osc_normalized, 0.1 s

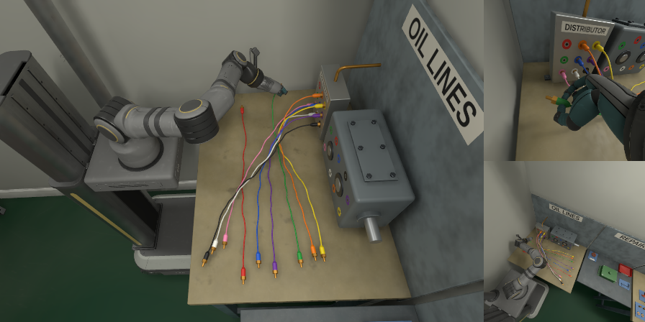R 527 241 85, 30 47 -83, 78 -62 -7, 2, tips 14 28 90, 17 47 91, 5 38 53. Base. Camera 431 -516 810, -5 54 -84, 100 -1 -7

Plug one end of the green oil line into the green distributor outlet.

[0.034, -0.031, 0.034, 0.005, 0.012, -0.145, 1.00, 0.000, 0.000, 0.000, 0.000, -0.001, -0.006, 0.000, 0.000, 0.000, 0.000, 0.000, 0.000]
